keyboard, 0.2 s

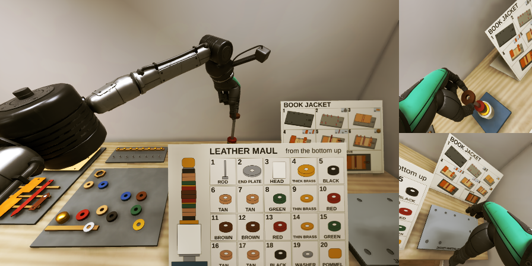R 446 214 191, 0 100 0, 33 0 95, 96, tips 15 -12 123, 21 106 124, 4 106 125, -13 107 122, -28 104 102. L 117 197 482, 15 99 -7, -36 -1 -93, 17, tips 15 -26 124, 15 -71 125, 6 -45 63, -10 -42 56, -22 -42 51. Base. Camera 465, 0 49 87, 100 1 0

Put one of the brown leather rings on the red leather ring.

L> f5 x15
